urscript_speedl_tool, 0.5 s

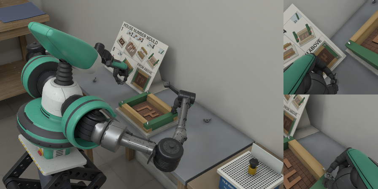R 161 1011 1428, -36 90 25, 50 -4 87, 6, tips 17 31 125, 15 61 126, 7 44 66, -10 42 59, -22 40 53. L -101 990 1649, 3 100 2, -92 4 -38, 6, tips 15 -30 124, 16 -59 126, 6 -44 65, -10 -41 57, -21 -40 52. Base. Camera 1089, 0 55 84, 100 0 0

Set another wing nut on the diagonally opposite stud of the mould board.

speedl(in_tool([0.000, 0.000, 0.000, 0.00, 0.00, 0.00]), a=5) # right
rq_move(255) # right
set_thumb([0.000, 0.000, 0.000]) # right
set_index([0.000, 0.000, 0.000]) # right
set_middle([0.000, 0.000, 0.000]) # right
set_ring([0.000, 0.000, 0.000]) # right
set_little([0.000, 0.000, 0.000]) # right
speedl(in_tool([0.187, 0.059, -0.036, 0.01, 0.02, 0.69]), a=5) # left
rq_move(255) # left
set_thumb([0.000, 0.000, 0.000]) # left
set_index([0.000, 0.000, 0.000]) # left
set_middle([0.000, -0.002, -0.001]) # left
set_ring([0.001, -0.004, -0.001]) # left
set_little([0.000, 0.000, 0.000]) # left
set_base([0.000, 0.000, 0.000])
